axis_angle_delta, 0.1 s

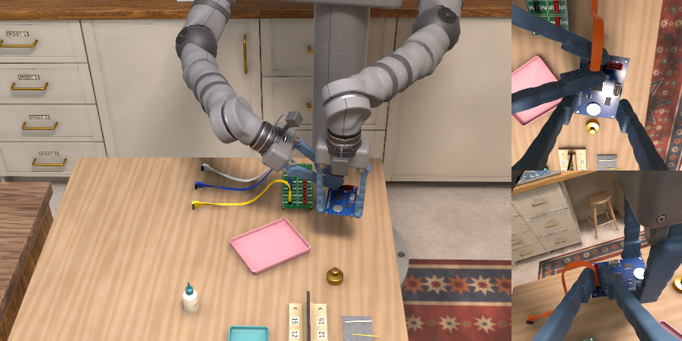R 634 65 123, -3 85 -52, 100 1 -3, 4. L 696 82 106, 0 0 -100, 1 100 0, 59. Camera 1806 173 1091, -76 -18 -63, -21 98 -3

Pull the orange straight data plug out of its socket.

right position: 0.0 0.0 0.2; rotation: -0.41 -0.05 -0.91 0.6; gripper: 0.0
left position: 0.0 0.0 -0.1; rotation: 0.16 -0.77 -0.62 0.3; gripper: 5.0
